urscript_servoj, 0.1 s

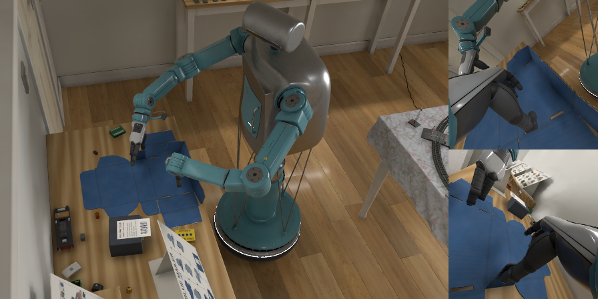R joints 67 12 -66 61 80 -40 -30, 612 34 73, 13 25 -96, 46 84 28, 69, tips 17 -11 123, 15 103 124, 6 43 74. L joints 68 45 -74 88 100 -60 -53, 489 166 58, -3 -1 -100, -9 100 -1, 39, tips 15 -9 117, 15 -83 117, 6 -44 74. Torso joints 299. Base. Camera 744 1349 1453, -25 -66 -71, -96 29 7
servoj([1.1636, 0.2177, -1.1485, 1.0719, 1.3907, -0.6925, -0.5209]) # right
rq_move(72) # right
set_thumb([0.017, -0.011, 0.123]) # right
set_index([0.015, 0.103, 0.124]) # right
set_middle([0.006, 0.043, 0.074]) # right
servoj([1.1890, 0.7877, -1.2879, 1.5368, 1.7533, -1.0412, -0.9328]) # left
rq_move(151) # left
set_thumb([0.015, -0.009, 0.117]) # left
set_index([0.015, -0.083, 0.117]) # left
set_middle([0.006, -0.044, 0.074]) # left
set_torso([0.299])
set_base([0.000, 0.000, 0.0000])

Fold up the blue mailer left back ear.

servoj([1.2003, 0.2602, -1.2044, 1.1964, 1.2297, -0.7396, -0.2347]) # right
rq_move(66) # right
set_thumb([0.015, -0.012, 0.123]) # right
set_index([0.016, 0.106, 0.123]) # right
set_middle([0.006, 0.043, 0.075]) # right
servoj([1.2143, 0.7977, -1.2513, 1.4307, 1.7826, -1.0404, -1.0017]) # left
rq_move(163) # left
set_thumb([0.015, -0.013, 0.111]) # left
set_index([0.015, -0.081, 0.112]) # left
